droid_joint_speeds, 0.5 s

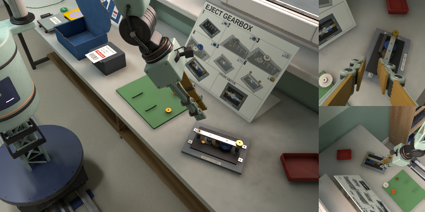R joints -37 45 125 -1 -24 -1, 672 481 116, 44 34 -83, 63 -78 2, 29. Torso joints 159. Camera 1051 0 757, -53 44 -72, 64 77 0

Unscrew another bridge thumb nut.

[0.07, 0.10, -0.78, -0.02, 1.29, 0.18, 0.83, 0.000]
